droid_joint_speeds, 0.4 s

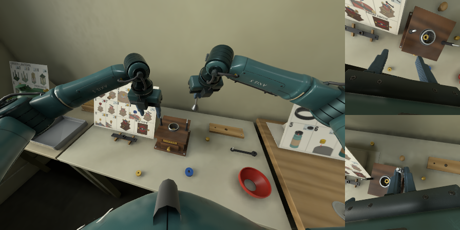R joints 89 37 -77 106 -117 87 60, 548 -127 287, 55 4 -84, 10 -100 1, 9. L joints 82 27 -72 99 -104 99 56, 488 79 239, 19 -4 -98, -22 -98 0, 63. Torso joints 421. Base. Head -2 41. Camera 113 -3 557, 75 -2 -66, -3 -100 0

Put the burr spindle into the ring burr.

[0.00, -0.48, -0.16, -0.01, -0.15, 0.10, 0.47, 1.00, -0.16, 0.88, 0.15, 0.86, -0.16, -0.20, 0.10, 0.43, -0.007, 0.000, 0.000, 0.000, 0.00, 0.00]
